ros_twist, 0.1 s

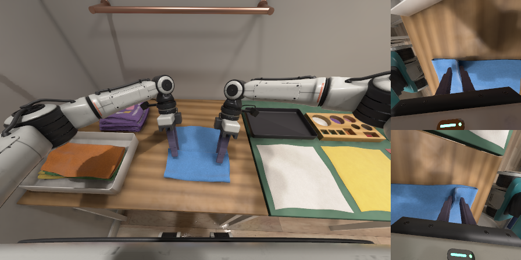R 399 -93 810, -43 14 -89, -90 3 44, 25. L 427 82 810, -44 -10 -89, 90 -3 -44, 25. Base. Head 0 50. Camera 147 0 1277, 64 0 -77, 0 -100 0

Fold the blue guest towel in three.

right_twist: {linear: {x: 0.000, y: 0.000, z: 0.000}, angular: {x: 0.00, y: 0.00, z: 0.00}}
right_gripper: {position: 0.040}
left_twist: {linear: {x: 0.000, y: 0.000, z: 0.000}, angular: {x: 0.00, y: 0.00, z: 0.00}}
left_gripper: {position: 0.040}
cmd_vel: {linear: {x: 0.000, y: 0.000}, angular: {z: 0.00}}
head: {pan: 0.00, tilt: 0.00}
